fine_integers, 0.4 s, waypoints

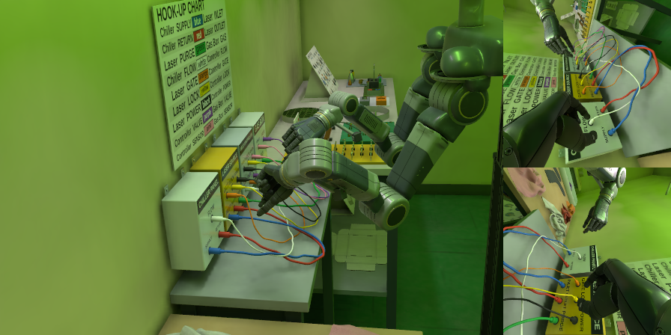R 511 74 222, 69 8 -72, 16 95 26, 12, tips 15 27 124, 15 66 125, 6 44 74, -10 40 66, -21 39 60. L 528 368 208, 67 5 -74, -14 99 -6, 13, tips 15 -27 125, 15 -67 125, 7 -44 74, -10 -41 65, -21 -40 59. Base. Camera 266 1499 730, 23 -91 -34, -97 -21 -8
51095,7400,22159,3140,23649,2416,1234,1516,2748,12410,1533,6577,12538,631,4387,7428,-974,4019,6607,-2085,3893,5972,52845,36787,20804,-1911,24037,-77,1311,1496,-2722,12477,1538,-6697,12538,653,-4369,7373,-1016,-4071,6535,-2130,-3956,5909,0,0,0

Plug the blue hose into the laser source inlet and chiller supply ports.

46956,1990,24159,2944,23399,292,1318,1552,2706,12485,1500,6635,12585,625,4374,7393,-986,4017,6497,-2083,3882,5928,48181,36585,22804,-3500,23460,1285,1333,1560,-2709,12381,1572,-6736,12560,652,-4352,7360,-1020,-3993,6566,-2136,-3879,5972,52,1,-10
